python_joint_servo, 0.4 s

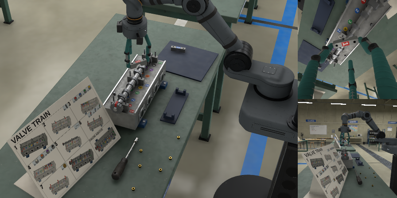R joints 4 -10 33 71 -30 88 -6, 643 18 234, 3 -6 -100, 21 98 -5, 88. Torso joints 756. Base. Camera 58 1404 1320, 27 -70 -66, -93 -36 1
arm.servo_j([0.065, -0.175, 0.581, 1.247, -0.519, 1.541, -0.111])
arm.gripper.move(0.088)
torso.move(0.756)
base.move(0.000, 0.000, 0.000)

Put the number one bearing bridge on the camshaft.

arm.servo_j([-0.132, -0.148, 0.654, 1.166, -0.587, 1.597, 0.511])
arm.gripper.move(0.080)
